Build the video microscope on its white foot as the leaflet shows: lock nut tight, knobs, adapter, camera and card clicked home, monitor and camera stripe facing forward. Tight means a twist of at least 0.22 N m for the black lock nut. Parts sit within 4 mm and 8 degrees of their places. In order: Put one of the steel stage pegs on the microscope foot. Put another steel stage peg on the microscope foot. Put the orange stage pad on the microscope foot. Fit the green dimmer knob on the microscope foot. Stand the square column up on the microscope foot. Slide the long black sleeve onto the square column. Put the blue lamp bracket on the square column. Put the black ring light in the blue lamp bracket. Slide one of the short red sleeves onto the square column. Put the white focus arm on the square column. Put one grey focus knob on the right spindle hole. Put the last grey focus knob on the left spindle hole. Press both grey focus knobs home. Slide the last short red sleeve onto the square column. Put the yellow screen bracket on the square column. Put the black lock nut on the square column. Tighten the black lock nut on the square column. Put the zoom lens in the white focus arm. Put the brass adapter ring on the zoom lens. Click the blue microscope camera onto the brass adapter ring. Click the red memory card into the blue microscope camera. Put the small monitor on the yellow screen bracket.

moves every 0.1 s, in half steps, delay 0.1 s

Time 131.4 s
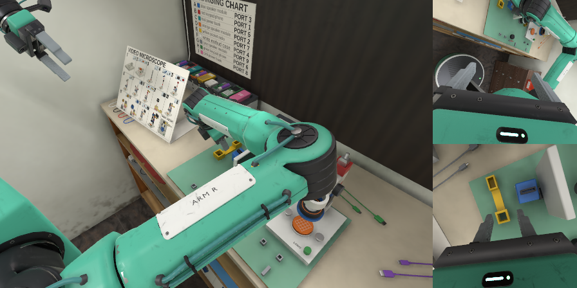C543 R503644402531592523552504415047e532568310 L406563387562575478556438446110e298572419

R492536505499484492500
R500516498
hold
hold
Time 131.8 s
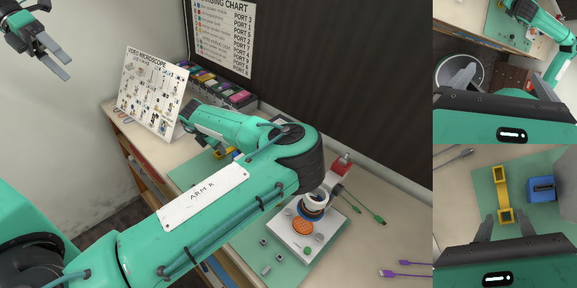C543 R501651404534591525560500420047e530572316 L406563387562575478556438446110e298572419

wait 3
R502496498
R504498496
R502498496
hold
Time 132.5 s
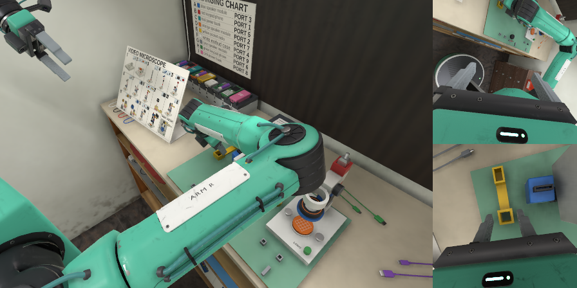C543 R501650404534591525560500420047e530572315 L406563387562575478556437446110e298572419

hold
R500506498
R500516498
R500524498
R500524500
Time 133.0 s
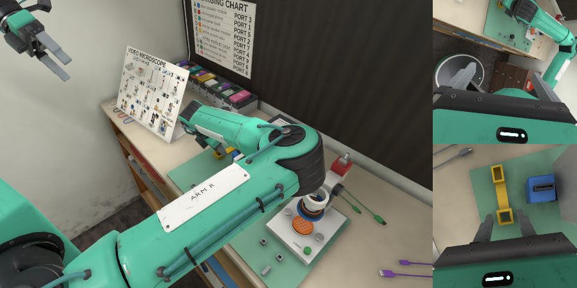C543 R501652404534591525560500420047e530573315 L406563387562575478556437446110e298572419

R500522498e497510508
R500518498e497504506
R500512498
R500506498500498500460
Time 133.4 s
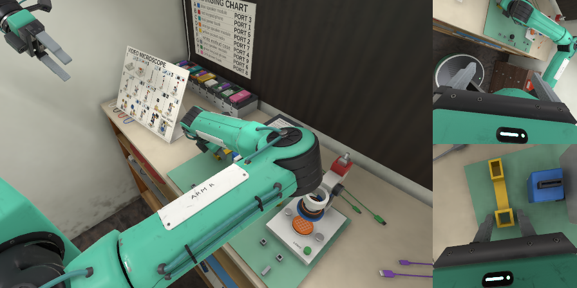C543 R501657404534591525560500420047e530575317 L406563387562575478556438446110e298572419

R500500498500498500460
R500498498500500500460
R500498498502500500490
R500498498502500500490
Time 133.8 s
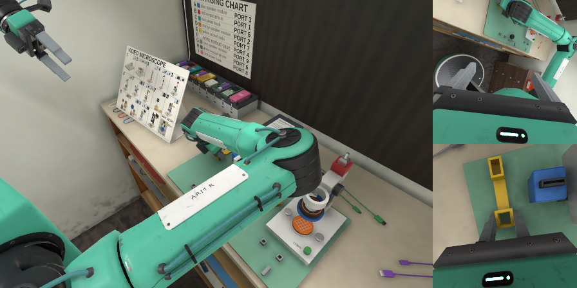C543 R501658404534591525560500420032e530575317 L406563387562575478556438446110e298572419

R500498498500500500490
hold
R500492498
R502482496
R507458493
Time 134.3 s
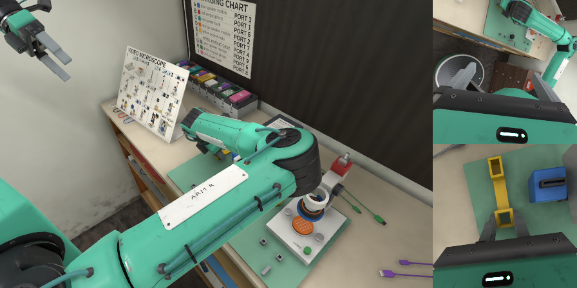C543 R501658404534591525560500420032e530575317 L406563387562575478556437446110e298572419

R519434490
R542420482
R566414475500502500500
R583420467500506502500e524468435
